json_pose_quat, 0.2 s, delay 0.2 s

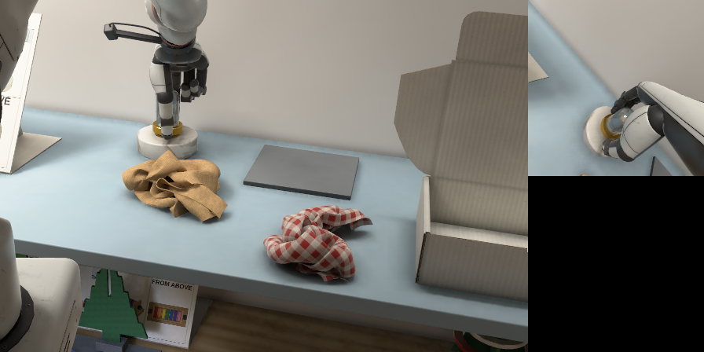R 820 -175 63, -1 -1 -100, 100 1 -1, 64, tips 21 24 177, 34 109 178, 9 109 178, -14 57 93, -31 55 85. Camera -462 -235 531, 91 -10 -41, -8 -99 6
{"arm": {"position": [0.820, -0.175, 0.063], "rotation": [0.000, 0.703, 0.711, -0.007], "gripper": 0.064, "thumb": [0.021, 0.024, 0.177], "index": [0.034, 0.109, 0.178], "middle": [0.009, 0.109, 0.178], "ring": [-0.014, 0.057, 0.093], "little": [-0.031, 0.055, 0.085]}}

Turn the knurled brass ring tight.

{"arm": {"position": [0.822, -0.175, 0.063], "rotation": [-0.005, 0.544, 0.839, 0.000], "thumb": [0.022, 0.024, 0.177], "middle": [0.009, 0.108, 0.178], "ring": [-0.014, 0.056, 0.093], "little": [-0.030, 0.055, 0.085]}}
